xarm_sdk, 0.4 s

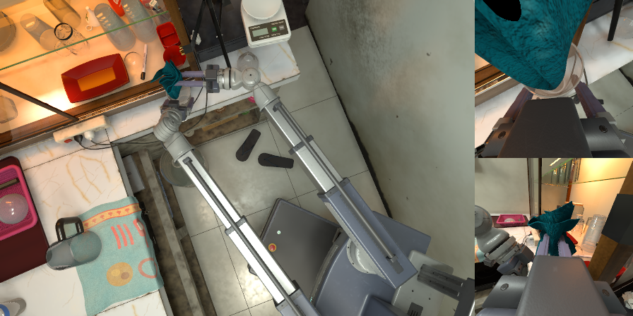R 857 -413 242, 92 40 -5, 40 -92 0, 17. L 867 -391 72, 23 -60 -77, -93 -36 0, 72. Camera 526 -165 1188, 5 -10 -99, -91 -42 0
right.set_servo_cartesian([856.9, -413.0, 242.1, -177.9, -86.9, 21.3])
right.set_gripper_position(181)
left.set_servo_cartesian([867.0, -390.5, 72.1, -179.9, -39.8, -69.1])
left.set_gripper_position(770)

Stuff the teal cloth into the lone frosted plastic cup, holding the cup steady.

right.set_servo_cartesian([855.0, -413.5, 222.7, -179.4, -82.2, 22.8])
right.set_gripper_position(152)
left.set_servo_cartesian([867.1, -390.6, 72.2, -179.8, -39.7, -69.2])
left.set_gripper_position(746)
